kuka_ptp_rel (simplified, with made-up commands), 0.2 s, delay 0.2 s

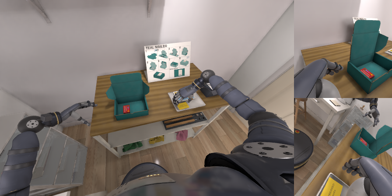R joints 30 59 -29 85 101 -87 -83, 465 -358 882, 0 2 -100, -5 100 2, 87, tips 15 -4 124, 21 97 125, 4 98 125, -12 98 122, -28 98 105. L joints 4 37 3 108 82 -66 2, 483 218 936, -7 -68 -73, -94 29 -17, 96, tips 15 12 123, 21 -104 125, 4 -106 125, -13 -107 122, -28 -105 102. Torso joints 717. Base. Head -14 50. Camera 125 -19 1424, 62 -16 -77, -24 -97 0

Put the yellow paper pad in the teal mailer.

R: PTP_REL {A1 -0.04, A2 0.05, A3 0.02, A4 0.03, A5 0.04, A6 0.02, A7 -0.02}
R: GRIP(86.6)
L: PTP_REL {A1 -0.03, A2 0.01, A3 0.01, A4 0.08, A5 -0.03, A6 0.01, A7 0.05}
